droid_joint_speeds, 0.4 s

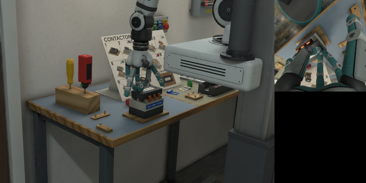R joints -9 26 137 0 17 9, 401 53 124, 0 0 -100, 100 0 0, 2, tips 0 -8 145, 99 -32 140, 6 8 146, -6 7 145, -100 -32 140. Torso joints 784. Base. Camera -519 1077 548, 64 -71 -30, -73 -68 4

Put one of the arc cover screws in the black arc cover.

[0.00, -0.10, 0.02, 0.00, 0.09, -0.01, 1.00, 0.000, 0.000, 0.000, 0.000, 0.000, 0.000, 0.000, 0.000, 0.000, 0.000, -0.003, -0.001, 0.000, 0.000, 0.000, 0.000, 0.000, 0.000, 0.000]
